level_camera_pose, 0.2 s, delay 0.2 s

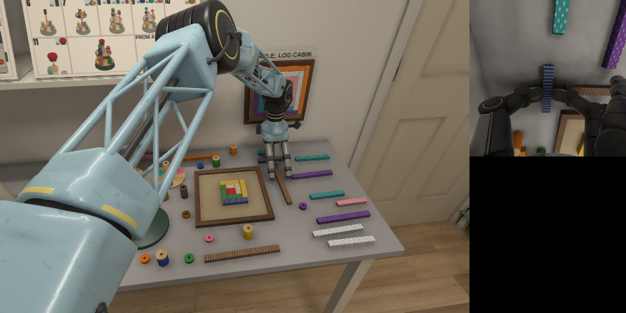R 145 666 809, 1 100 -6, 16 -6 -98, 10, tips 0 -18 158, 30 117 163, 0 15 160, -30 117 163. Camera 679, 0 63 78, 100 -1 0
R536666452501600494516494402010t500500500i500500500m500500500r500500500

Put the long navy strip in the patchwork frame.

R536665452501600494518494402000t500505498i500487509m500493496r500487509
